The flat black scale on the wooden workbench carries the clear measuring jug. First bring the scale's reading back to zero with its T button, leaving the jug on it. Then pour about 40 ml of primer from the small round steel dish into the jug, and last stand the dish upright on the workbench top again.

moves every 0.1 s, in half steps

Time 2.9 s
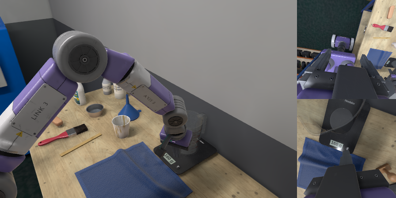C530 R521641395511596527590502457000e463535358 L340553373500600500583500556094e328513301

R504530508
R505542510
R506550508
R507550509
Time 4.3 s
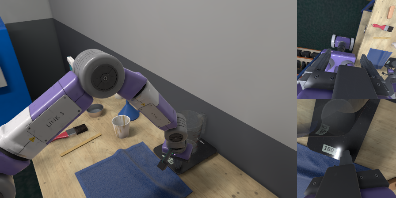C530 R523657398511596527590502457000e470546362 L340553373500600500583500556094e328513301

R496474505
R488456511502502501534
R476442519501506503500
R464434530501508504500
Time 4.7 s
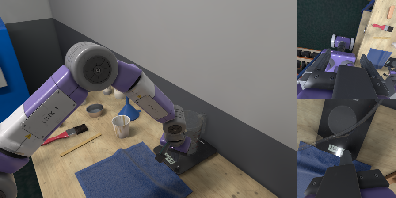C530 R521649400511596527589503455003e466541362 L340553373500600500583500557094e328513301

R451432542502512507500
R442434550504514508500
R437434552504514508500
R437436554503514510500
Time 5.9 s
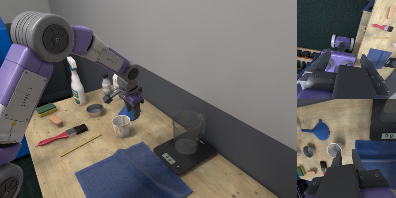C530 R478623438502595532566523428034e443527366 L340553373500600500583500556094e328513301

R419496569502518511500
R418496571502520511500
R419498569502520511500
R421502568502518511500
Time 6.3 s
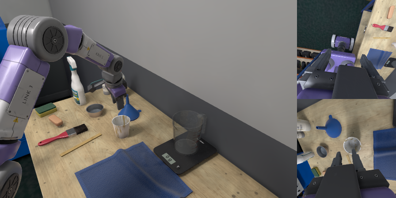C530 R461622453499594533553529420034e436530374 L340553373500600500583500556094e328513301

R424514567502518511500
R427526563502518511500
R430542560502516511500
R433552557502514511500
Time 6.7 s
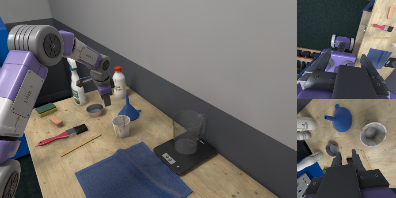C530 R445627467495594534540533415034e429537383 L340553373500600500583500556094e328513301

R434560555502514511500
R436562556503514510500
R442558550501514509500
R451548542502512507500
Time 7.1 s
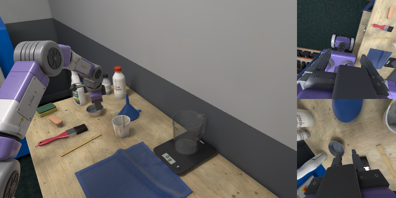C530 R432640478492593536528537411034e423549393 L340553373500600500583500556094e328513301

R464534532501508504500
R476522519501504504500
R490510509501502503500
R499502504
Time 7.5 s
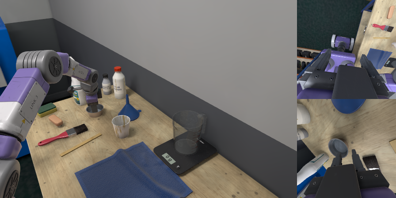C530 R426646483491593537523538410034e420556397 L340553373500600500583500557094e328513301

hold
hold
hold
R499510502
R499520504
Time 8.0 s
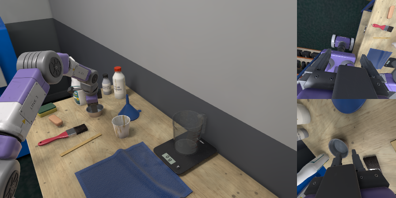C530 R426647484491592537523538410034e420556397 L340553373500600500583500556094e328513301

R497532508
R498538512
R497538514
R498532512
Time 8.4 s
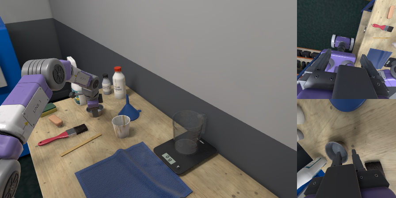C530 R425655486491593537523538410034e420563399 L340553373500600500583500556094e328513301

R497522509
R498514506
R499506504
R500504500
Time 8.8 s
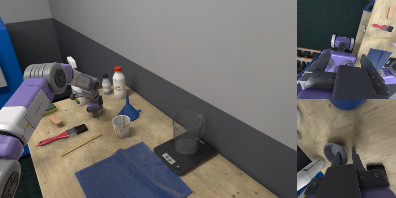C530 R425657487491593537523538410034e420567401 L340553373500600500583500556094e328513301

hold
R500500500500500500466
hold
hold
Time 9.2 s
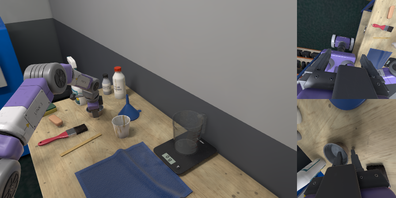C530 R425657487491592537523538410022e420567401 L340553373500600500583500556094e328513301

hold
hold
hold
hold
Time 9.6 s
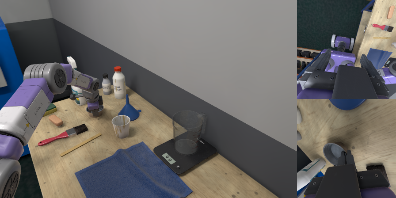C530 R425657487491593537523538410007e420567401 L340553373500600500583500556094e328513301

hold
R500496500
R500490500
R500478500
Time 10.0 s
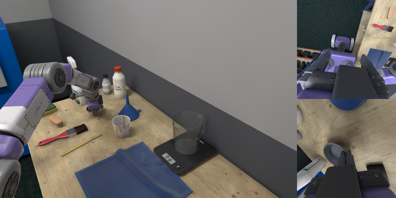C530 R425656487491593537523538410007e420566401 L340553373500600500583500556094e328513301

R500472500
R500468500
R500470500
R500476500
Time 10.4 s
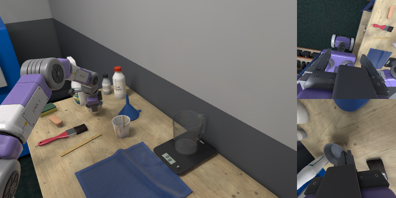C530 R425650487491593537523538410007e419563399 L340553373500600500583500556094e328513301

R500484500
hold
R500498500
hold
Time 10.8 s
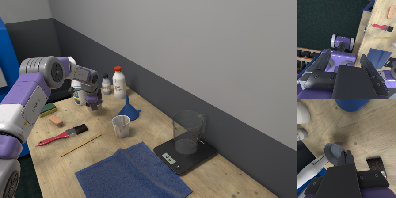C530 R425648487491593537523538410007e419561399 L340553373500600500583500556094e328513301

hold
R503490499501502498500
R505480498499502496500
R506464496499502496500
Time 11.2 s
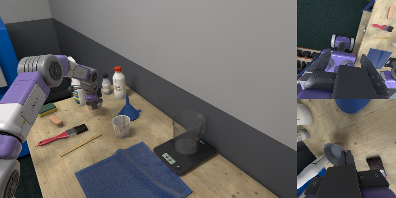C530 R426646487493593536523537410007e419560399 L340553373500600500583500556094e328513301

R509450493501502498500
R514432490500504500500
R517420487500506500500
R517414487500506500500
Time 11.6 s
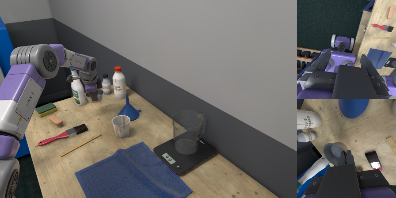C530 R429631484495593537520537409007e419551395 L340553373500600500583500556094e328513301

R518412485500506500500
R526418481500506500500
R535430474500506500500
R548448466500506500500
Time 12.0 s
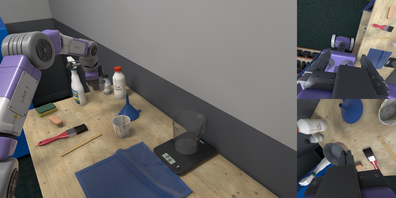C530 R435615480496593537516537409007e420541388 L340553373500600500583500556094e328513301

R559460459500506500500
R574476452500506500500
R582488446500506500500
R586494441500506500500
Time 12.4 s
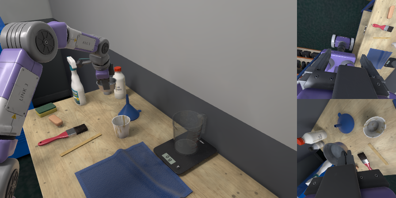C530 R451610469498593537512537408007e427533381 L340553373500600500583500556094e328513301

R589496440500506500500
R589498440500508500500
R589498440500508500500
R589496440500506500500
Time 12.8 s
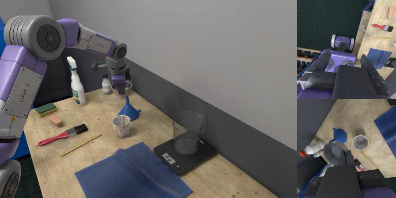C530 R469610456500593537507537407007e435529373 L340553373500600500583500556094e328513301

R589496440500506500500
R589498440500508500500
R587498439500508500500
R587496439500506500500
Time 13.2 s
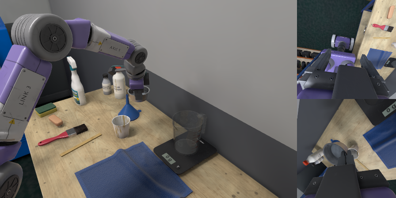C530 R488609443501593537503537407007e441527368 L340553373500600500583500556094e328513301

R589496440500506500500
R589496440500508500500
R588498442499508497500
R586498443497506497500
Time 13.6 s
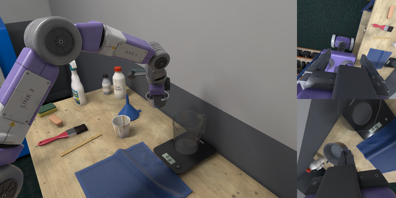C530 R507609430504593536498536407007e448529366 L340553373500600500583500556094e328513301

R584498442495506496500
R580498445492506493500
R575500448487506489500
R570500452484506486500
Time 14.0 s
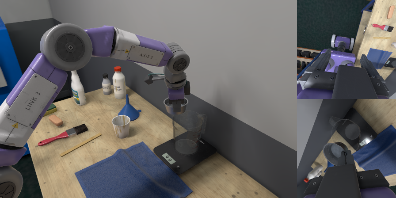C530 R524609418511595529496529404007e453533366 L340553373500600500583500556094e328513301

R565500455484506486500
R556500462485504488500
R545500469486502491500
R531500479490502492500
